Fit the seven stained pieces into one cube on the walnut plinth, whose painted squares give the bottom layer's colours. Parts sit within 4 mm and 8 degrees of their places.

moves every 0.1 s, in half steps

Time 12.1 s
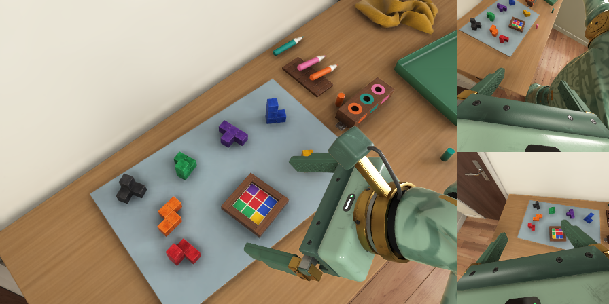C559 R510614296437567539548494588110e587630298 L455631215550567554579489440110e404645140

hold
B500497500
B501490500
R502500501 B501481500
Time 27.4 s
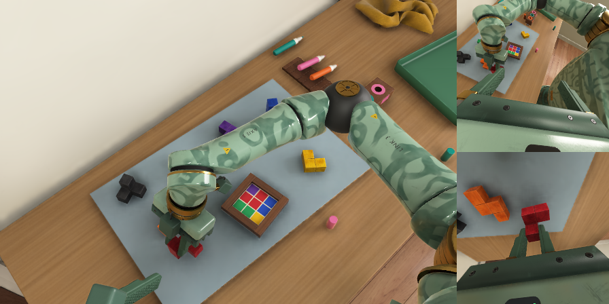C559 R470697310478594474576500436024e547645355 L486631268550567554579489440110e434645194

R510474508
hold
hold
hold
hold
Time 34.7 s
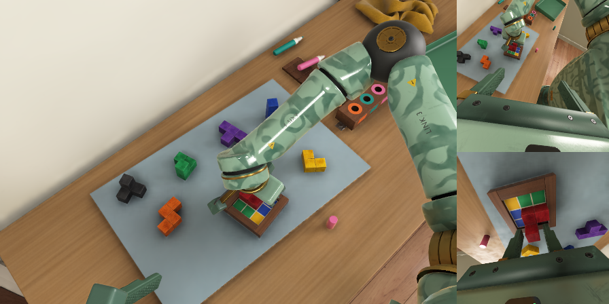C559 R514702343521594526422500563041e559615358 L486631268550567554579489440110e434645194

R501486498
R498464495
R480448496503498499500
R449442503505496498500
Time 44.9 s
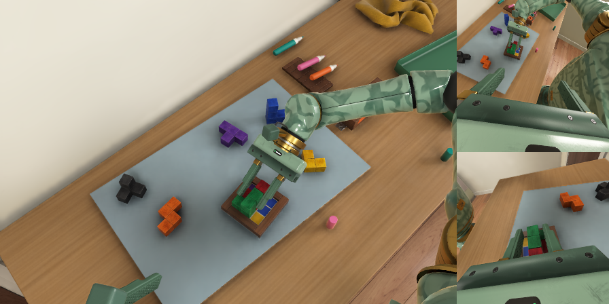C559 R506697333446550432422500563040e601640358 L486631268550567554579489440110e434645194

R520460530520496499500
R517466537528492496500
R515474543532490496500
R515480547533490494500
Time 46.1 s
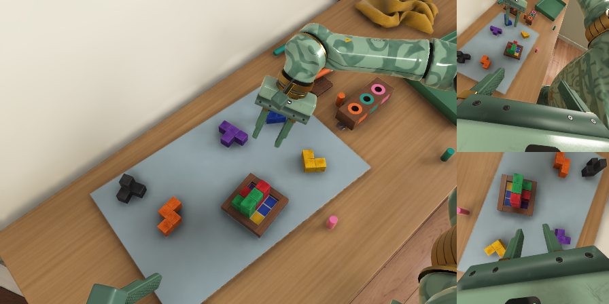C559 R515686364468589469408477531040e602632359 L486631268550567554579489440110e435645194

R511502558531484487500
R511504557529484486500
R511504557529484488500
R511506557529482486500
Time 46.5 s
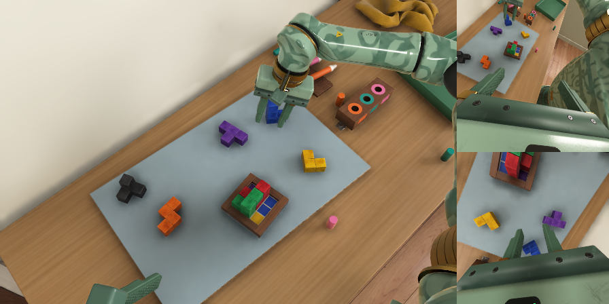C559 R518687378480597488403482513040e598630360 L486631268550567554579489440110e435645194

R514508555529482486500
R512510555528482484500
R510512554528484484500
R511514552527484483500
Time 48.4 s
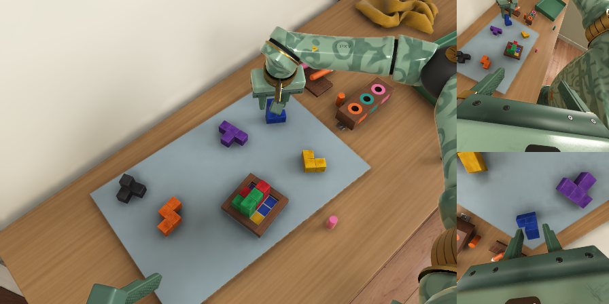C559 R521698397498599517401500488040e589631362 L486631268550567554579489440110e435645194

hold
R500502500
hold
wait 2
R500498500500500500482
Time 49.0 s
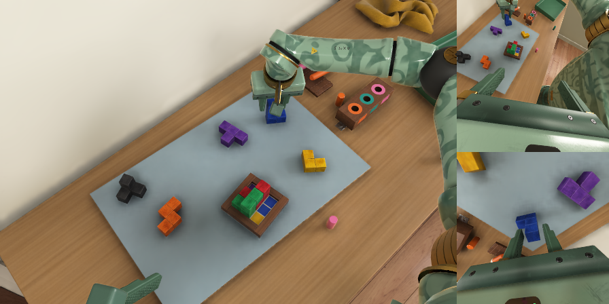C559 R521700398498599517401500488040e589632362 L486631268550567554579489440110e435645194

hold
hold
hold
R501490498
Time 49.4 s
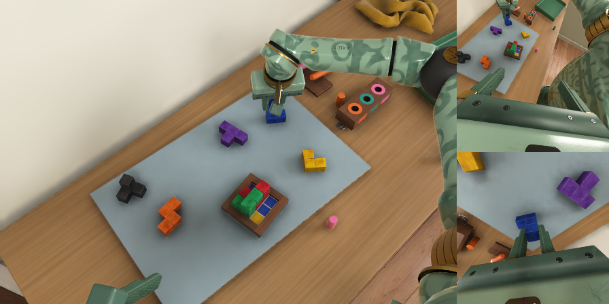C559 R521700398498599516401500488024e589632362 L486631268550567554579489440110e435645194

R501478498
R499462491e507480499
R498448478
R497452475
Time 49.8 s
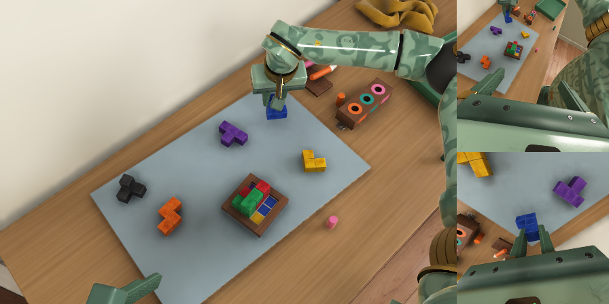C559 R521691395498599517401500488024e590629361 L486631268550567554579489440110e434645194

R500474485
hold
hold
hold
hold
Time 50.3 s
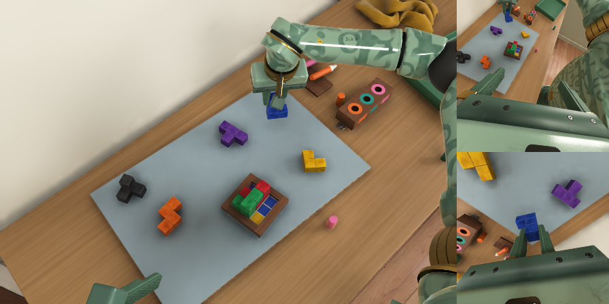C559 R521690394498599517401500488024e591628361 L486631268550567554579489440110e434645194

R500494489497514501500
R498488478497530503500
R498486473497538503500
R501486472497538503500
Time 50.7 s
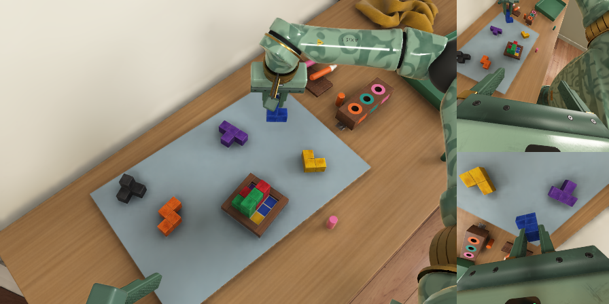C559 R521688391499599515400499502024e591627361 L486631268550567554579489440110e434645194

R499488471495536502500
R499490471495536502500
R498490469495538502500
R500490468495538502500
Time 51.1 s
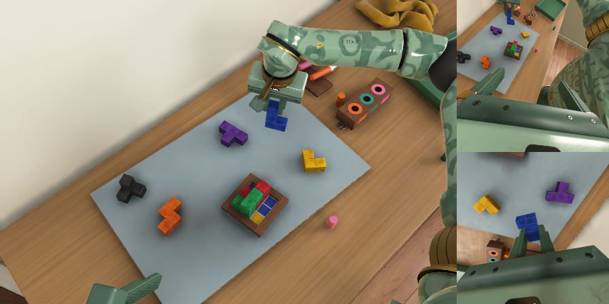C559 R520686384501599512406497533024e591627361 L486631268550567554579489440110e434645194

R500490468497538503500
R500490470497538501500
R500490470496536500500
R500492470496536500500
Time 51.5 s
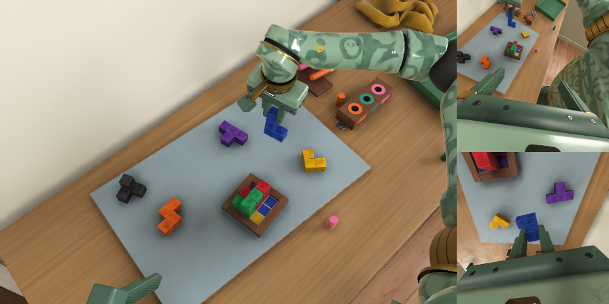C559 R520684378503600509417497555024e591627361 L486631268550567554579489440110e434645194

R500492468497536501500
R498492467497538501500
R498492467496538498500
R500492470496536498500
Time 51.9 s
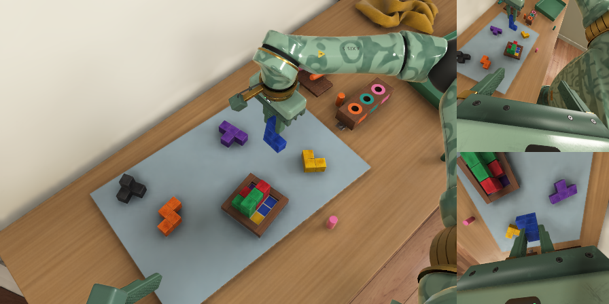C559 R520682371505600505438499578024e590627361 L486631268550567554579489440110e434645194

R498492469498536499500
R498492467498538499500
R498494467496538498500
R500494468496536498500
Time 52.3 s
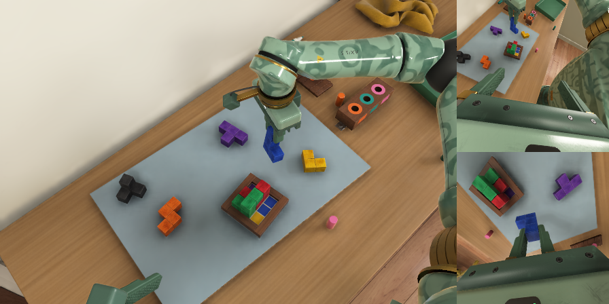C559 R519681364506600502462500592024e589627362 L486631268550567554579489440110e434645194

R500494468499536497500
R500494468499538497500
R498494467499538497500
R498496467497536497500
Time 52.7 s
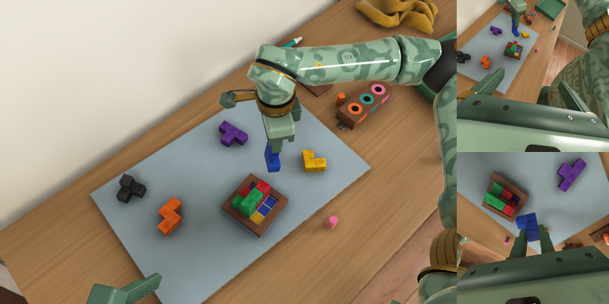C559 R519680358508600500485502599024e587628362 L486631268550567554579489440110e434645194

R498496469497536497500
R500496470499536497500
R500498468500538496500
R500498468500538496500
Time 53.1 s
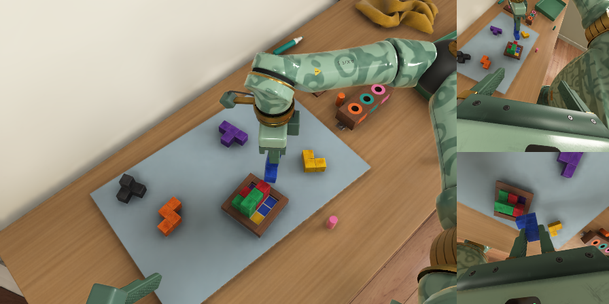C559 R519680352510599496513503599024e586629362 L486631268550567554579489440110e434645194

R498500467500536496500
R498500467500536496500e491498501
R500500470500536496500
R500502470500538496500
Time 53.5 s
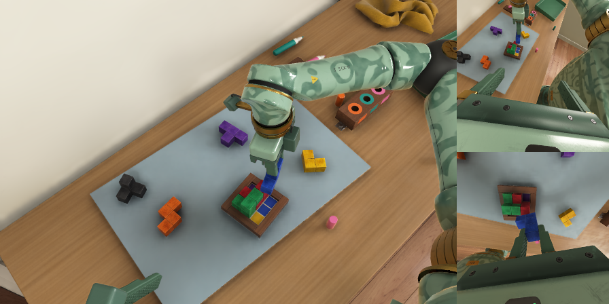C559 R519680344512599493542501591024e583629362 L486631268550567554579489440110e435645194

R499506471500538496500
R500508474500534494500
R501504483500522496500
hold
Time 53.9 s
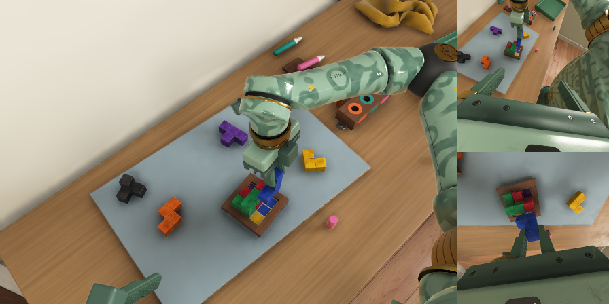C559 R518681339513599490561499579024e582631362 L486631268550567554579489440110e435645194

hold
R500498500
hold
hold
hold
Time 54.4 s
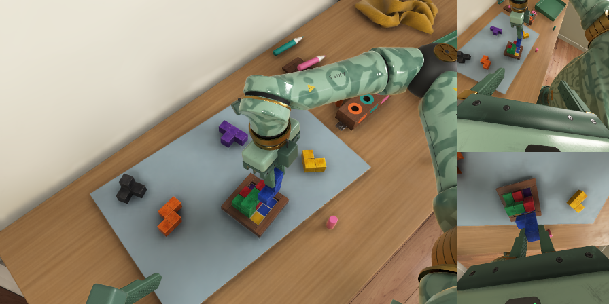C559 R518681339513599490563500578024e581631362 L486631268550567554579489440110e435645194

R503510497
R504520495
R503528497
R501532498
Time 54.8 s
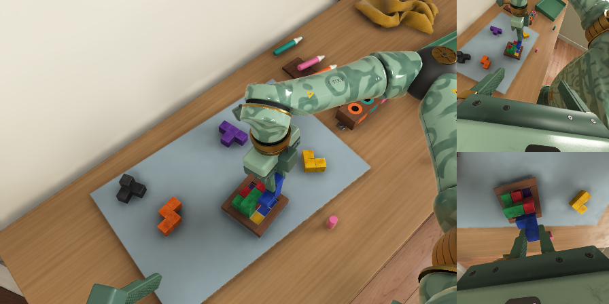C559 R519686338513599490563500578024e582632362 L486631268550567554579489440110e435645194

R501530498
R501528498
R499526502501500503500
R497524501
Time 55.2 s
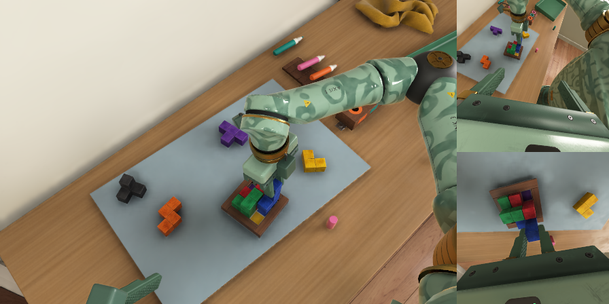C559 R518692338513599490563500578024e582635362 L486631268550567554579489440110e435645194

R497520501
R498516499
R500512500
R504508500
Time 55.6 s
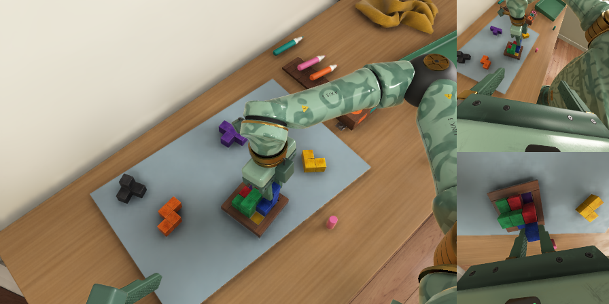C559 R518696338513599490563500578024e582637362 L486631268550567554579489440110e435645194

R504504500
hold
hold
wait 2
R500500500500500500540
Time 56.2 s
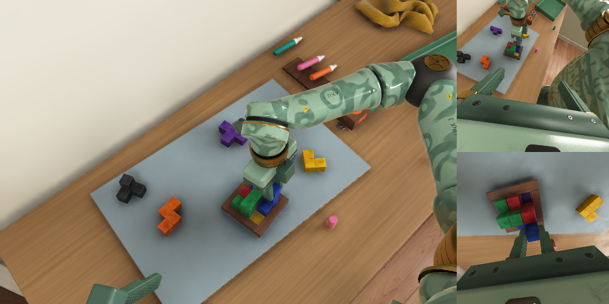C559 R519696338513599490563500578025e582637362 L486631268550567554579489440110e435645194

R500500500500500500540
R500500500500500500526
hold
R501488498
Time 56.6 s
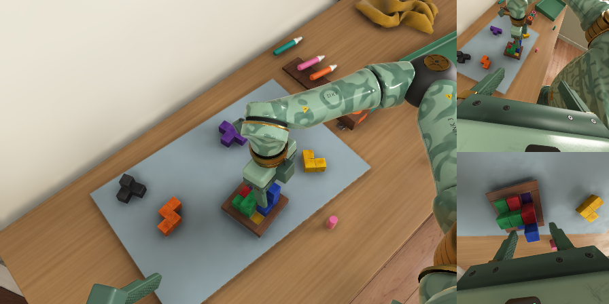C559 R519696338513599490563500578065e582637362 L486631268550567554579489440110e435645194

R500468500
R494456510504500506500
R484460528512500513500
R479474546517498522500
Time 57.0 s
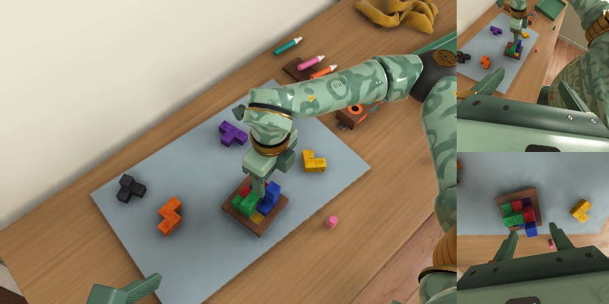C559 R517689341508599494563500578065e583634362 L486631268550567554579489440110e435645194

R474492558520498525500
R472506564521498528500
R473516567523500529500
R473520567523500529500
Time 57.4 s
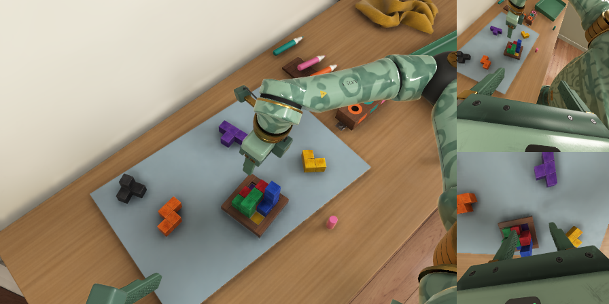C559 R511689354488599508562501579065e589635361 L486631268550567554579489440110e435645194

R472524564523500529500
R472526564525498530500
R472528562525498530500
R473530560523500529500
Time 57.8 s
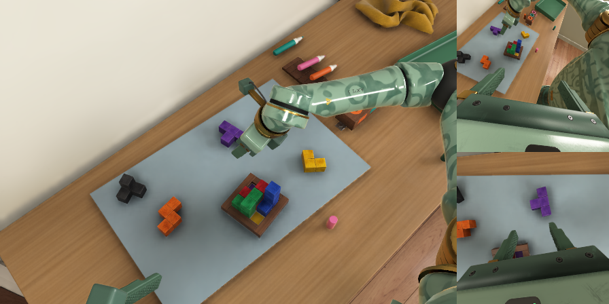C559 R504696369466590526561500580065e595638360 L486631268550567554579489440110e435645194

R474532558523500529500
R475532555524500527500
R477528547521498524500
R483520532514498519500
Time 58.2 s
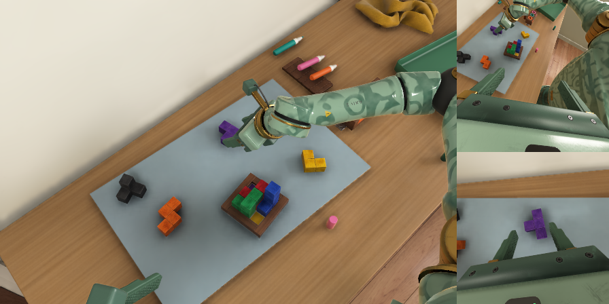C559 R499702380450578538560499580065e597642359 L486631268550567554579489440110e435645194

hold
hold
hold
hold
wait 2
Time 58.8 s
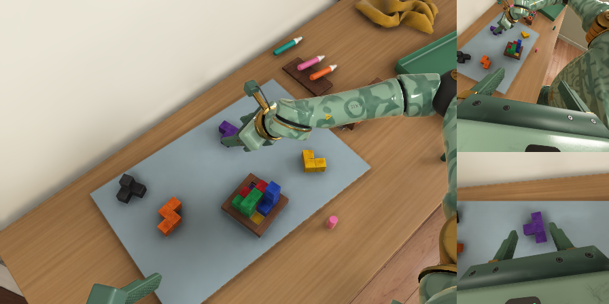C559 R498703381448576539560500580065e597642359 L486631268550567554579489440110e435645194

hold
R497514503
R491528505
R491532505
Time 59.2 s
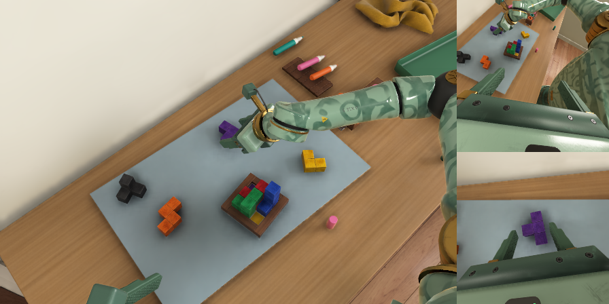C559 R497707382448576539560500580065e596644359 L486631268550567554579489440110e435645194

R493526506
R494520504e486502503
R495516502
hold
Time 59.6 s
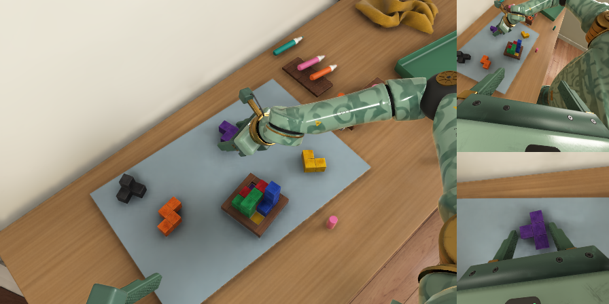C559 R496711383448576539560500580065e593645360 L486631268550567554579489440110e435645194

hold
hold
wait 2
R500500500500500500481
hold
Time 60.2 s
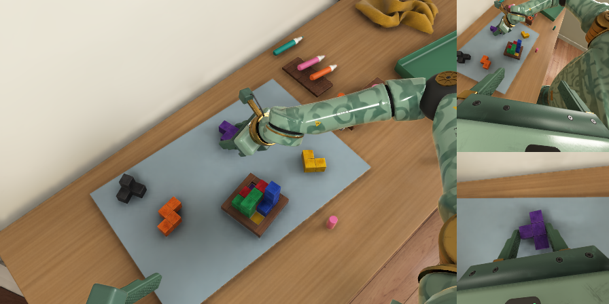C559 R496711383448576539560500580053e593645360 L486631268550567554579489440110e435645194

hold
hold
R501490498
R501476498
R503460493
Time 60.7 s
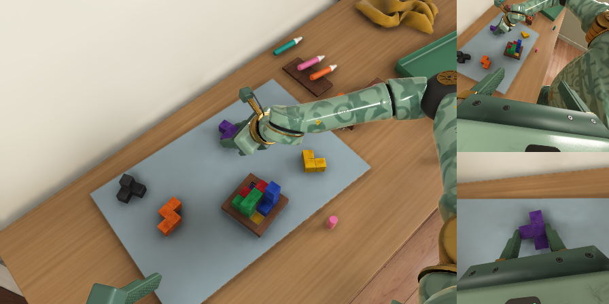C559 R496709383448576539560500580048e594644360 L486631268550567554579489440110e435645194

R506446479
R506450474
R503474486
hold
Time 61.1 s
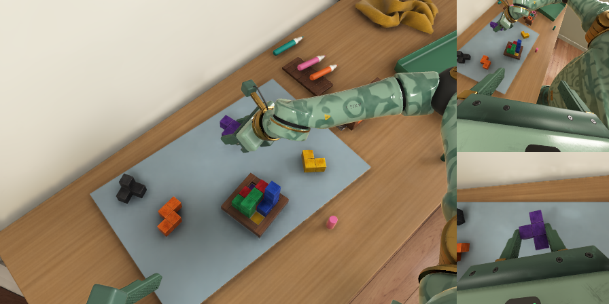C559 R497700379448576539560500580048e596642360 L486631268550567554579489440110e435645194

R500500500
hold
hold
R503490493490500487500
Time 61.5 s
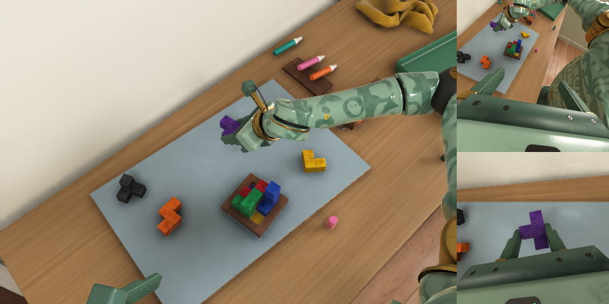C559 R497700379448576539560500580048e596642360 L486631268550567554579489440110e435645194

R506482485480500475500
R506476479475500470500
R508476475475502470500
R509478473475502470500
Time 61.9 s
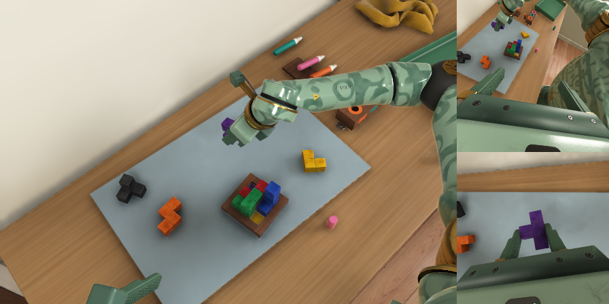C559 R498696375465590526560500580048e590639361 L486631268550567554579489440110e435645194

R508478471475500470500
R508480469475500470500
R508480469476500469500
R510482470476500469500
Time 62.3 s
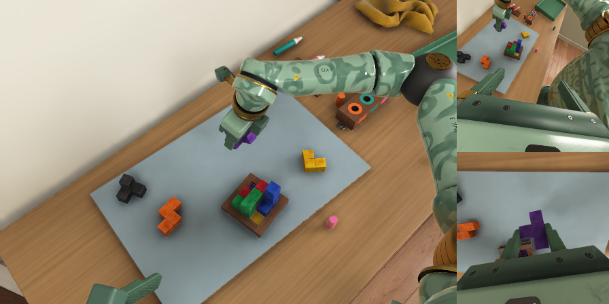C559 R500692369486599509561501579048e580636362 L486631268550567554579489440110e435645194

R509482467475500470500
R510482465475502470500
R511484463476502469500
R511486463476500469500
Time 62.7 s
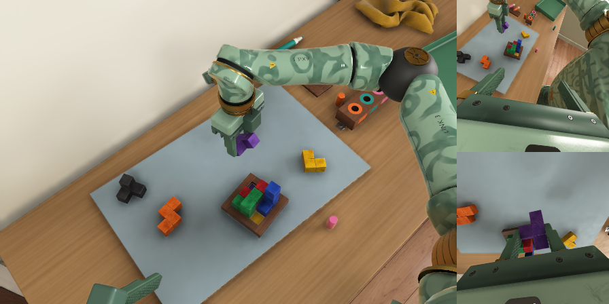C559 R502688362509599491562502579048e570632362 L486631268550567554579489440110e435645194

R508486464475500470500
R508486464475500470500
R511488463476500469500
R511490463478500469500
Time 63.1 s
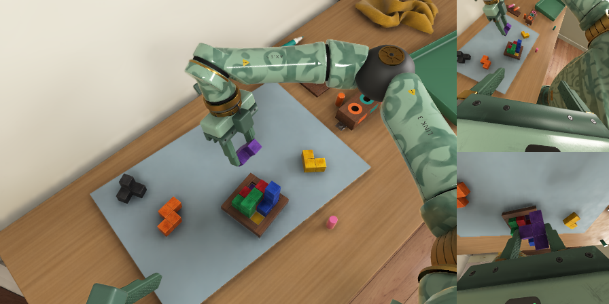C559 R504686355531592474562502578048e559629360 L486631268550567554579489440110e435645194

R509492463477500471500
R508494464475502470500
R507498466476502469500
R508504469478500469500
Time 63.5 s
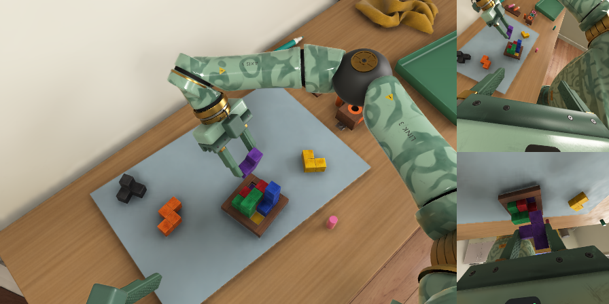C559 R506685347549577459563501578048e549628357 L486631268550567554579489440110e435645194

R508506471479500472500
R505504483487500484500
hold
hold
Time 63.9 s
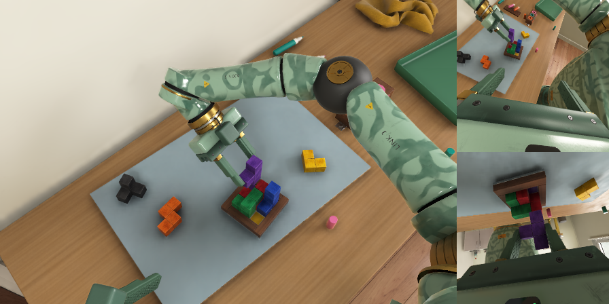C559 R507686343559565452563500577048e543629354 L486631268550567554579489440110e435645194

R500498500500500500500
hold
R501500498
R503500499
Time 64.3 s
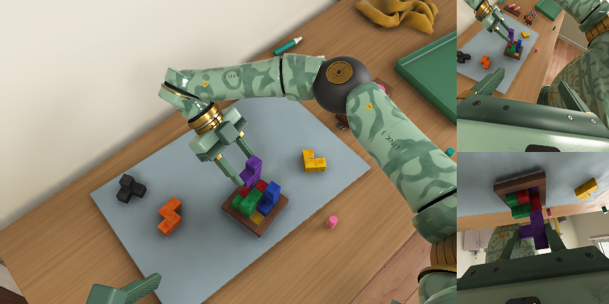C559 R506686343559565452563500577048e542629354 L486631268550567554579489440110e435645194

hold
hold
hold
R500508504501498498500
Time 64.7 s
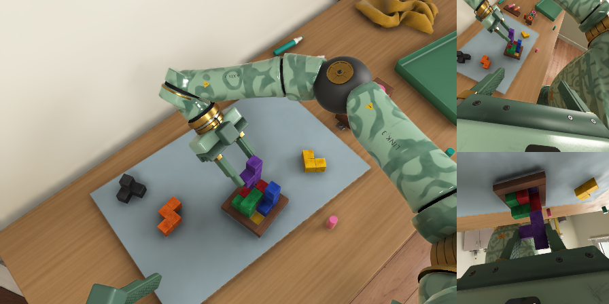C559 R507686343559565452563500578048e542629354 L486631268550567554579489440110e435645194

R501520507
R502530505
R503532503
R501530503
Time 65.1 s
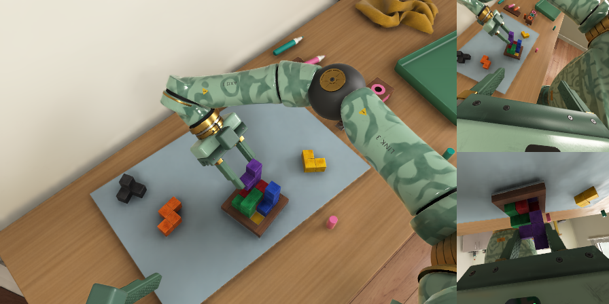C559 R507691344560565452563500578048e541632353 L486631268550567554579489440110e435645194

R502528501
R502524496
R502520494502500501500
R502512496
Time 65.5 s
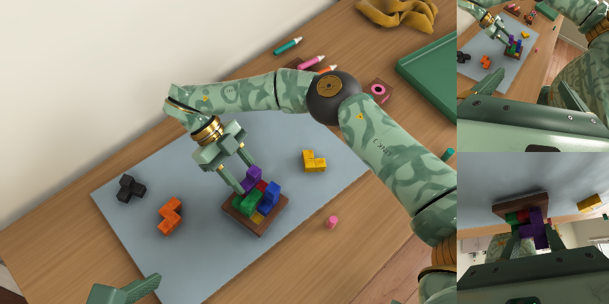C559 R507697344560565453562499578048e540636353 L486631268550567554579489440110e435645194

hold
hold
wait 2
R500506500
R500512500
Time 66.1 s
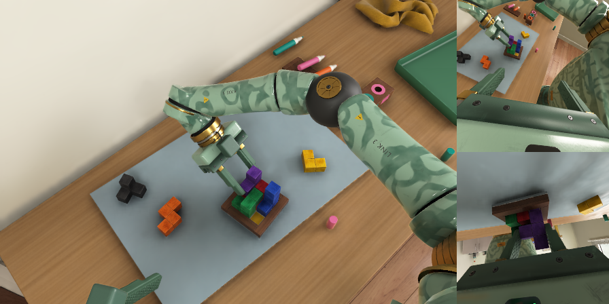C559 R507699344559565453562499578048e540637353 L486631268550567554579489440110e435645194

R501514498
R501510498
R500508500
R500502500
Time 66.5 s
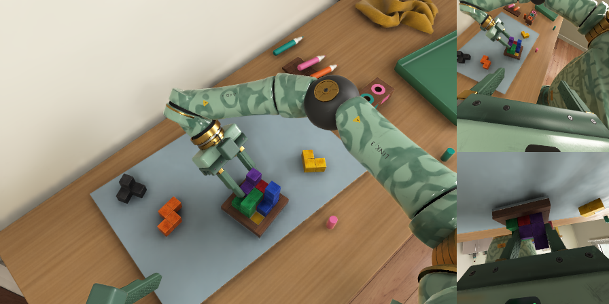C559 R507700344560565453563499578048e540638352 L486631268550567554579489440110e435645194

hold
hold
hold
R500500500500500500517
hold
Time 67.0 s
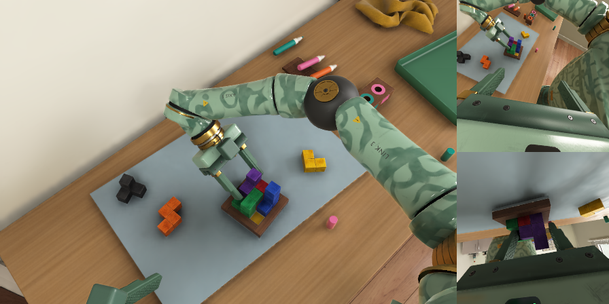C559 R507701344560565453562499578065e540638352 L486631268550567554579489440110e435645194

hold
hold
R501486498
R501466498
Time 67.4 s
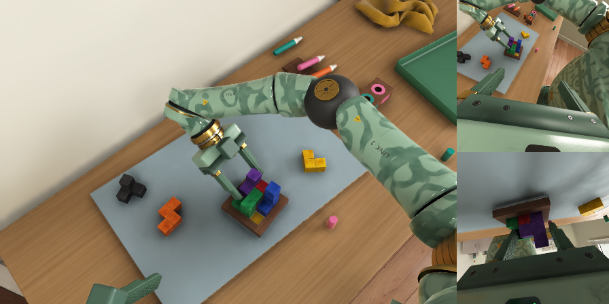C559 R507699344560565453563499578065e540638352 L486631268550567554579489440110e435645194

R502444501500498500500
R506424502501494503500
R516422509501486507500
R535436521503478510500
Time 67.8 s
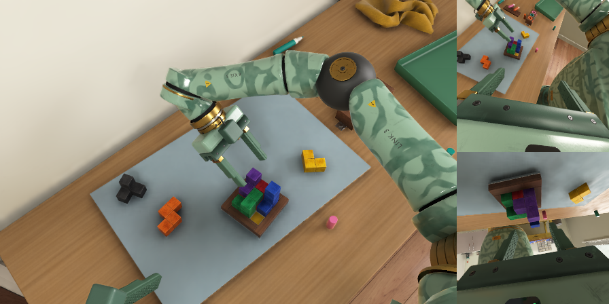C559 R508686345560567456558500581065e543627354 L486631268550567554579489440110e435645194

R551462529504470512500
R563488537504468512500
R568510541504468510500
R566526540503466508500
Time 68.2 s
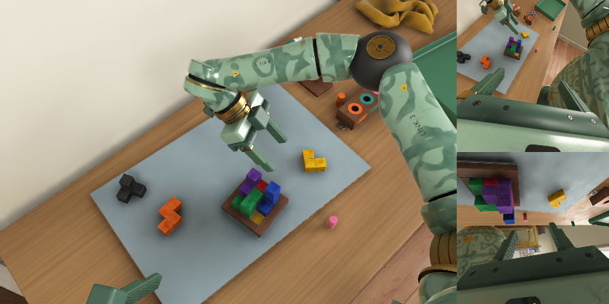C559 R522683354562574474536502593065e556620358 L486631268550567554579489440110e435645194

R562538538504466506500
R559548535504466506500
R555554534503466503500
R551560529503466503500
